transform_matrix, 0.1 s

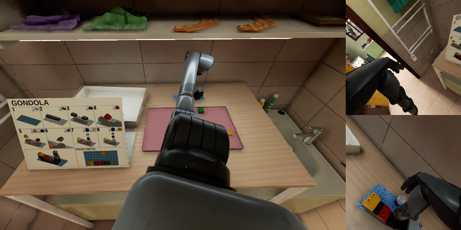R 180 -855 91, 2 1 -100, 57 -82 0, 55, tips 17 11 124, 27 82 125, 6 82 125, -13 40 67. L 552 86 349, 0 0 -100, -100 0 0, 96, tips 17 13 122, 29 -106 123, 6 -107 125, -18 -107 121. Base. Head -75 45. Camera 72 -80 594, 19 -69 -70, -96 -27 0
right matrix: 0.823 0.568 0.024 0.180 0.568 -0.823 0.011 -0.855 0.026 0.005 -1.000 0.091; gripper: 0.055; thumb: 0.017 0.011 0.124; index: 0.027 0.082 0.125; middle: 0.006 0.082 0.125; ring: -0.013 0.040 0.067
left matrix: 0.000 -1.000 -0.001 0.552 -1.000 0.000 0.001 0.086 -0.001 0.001 -1.000 0.349; gripper: 0.096; thumb: 0.017 0.013 0.122; index: 0.029 -0.106 0.123; middle: 0.006 -0.107 0.125; ring: -0.018 -0.107 0.121
base: 0.000 0.000 0.000
head: -1.302 0.779

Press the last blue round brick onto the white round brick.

right matrix: 0.792 0.610 0.023 0.183 0.610 -0.792 0.012 -0.812 0.026 0.005 -1.000 0.100; index: 0.027 0.083 0.125
left matrix: 0.000 -1.000 -0.001 0.552 -1.000 0.000 0.000 0.087 0.000 0.001 -1.000 0.349
